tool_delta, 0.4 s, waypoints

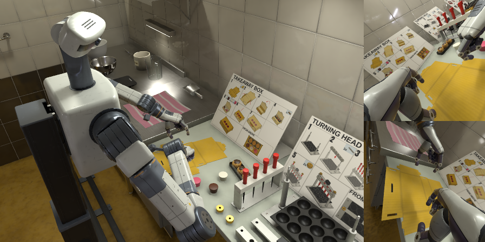R -52 906 1009, 2 100 8, 27 -8 96, 27, tips 16 18 107, 16 77 108, 6 44 75, -10 40 66, -22 39 59. L -63 881 1200, 26 96 -11, -96 27 11, 47, tips 15 -4 124, 15 -89 124, 6 -44 75, -10 -40 66, -21 -39 60. Base. Camera 953, -3 55 83, 100 6 0

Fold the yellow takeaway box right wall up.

R499490497497504462499t499500500i500500500m500500500l500500500 L541501532472495522501t499500500m500500499r500499499l501500499 B500500500
